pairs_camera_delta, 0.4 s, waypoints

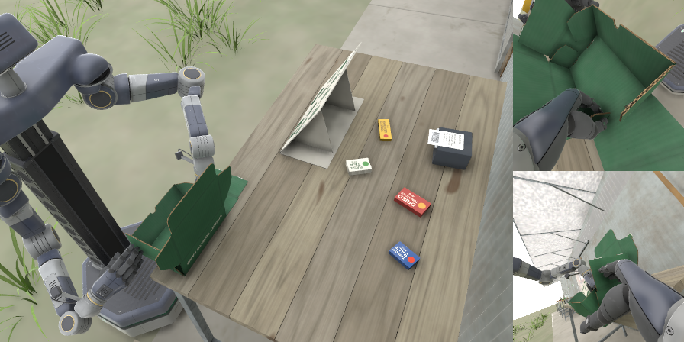R -399 246 1182, 31 -71 63, 64 -34 -69, 96, tips 15 -11 123, 21 107 124, 4 105 125, -12 106 122, -27 101 104. L -153 121 1326, 34 49 80, 39 -85 36, 19, tips 23 -45 122, 21 -59 125, 3 -100 124, -13 -107 122, -28 -103 103. Base. Camera 1922, -9 -64 -76

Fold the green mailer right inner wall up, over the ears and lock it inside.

R: position x=+17 y=-32 z=+16 rotation rx=+4.5 ry=+7.7 rz=+7.8 thumb thumb_x=+0 thumb_y=+0 thumb_z=+0 index index_x=+0 index_y=-1 index_z=+1 middle middle_x=+1 middle_y=+0 middle_z=+1 ring ring_x=+0 ring_y=+0 ring_z=+0 little little_x=-1 little_y=+3 little_z=-2 | L: position x=+4 y=+3 z=+8 rotation rx=+1.7 ry=+0.0 rz=-0.1 grip=-15 thumb thumb_x=-1 thumb_y=-15 thumb_z=-7 index index_x=-1 index_y=+9 index_z=-3 middle middle_x=+1 middle_y=-8 middle_z=+0 ring ring_x=+0 ring_y=+1 ring_z=-1 little little_x=+0 little_y=-1 little_z=-1 | base forward=+0 left=+0 turn_left=+0.0
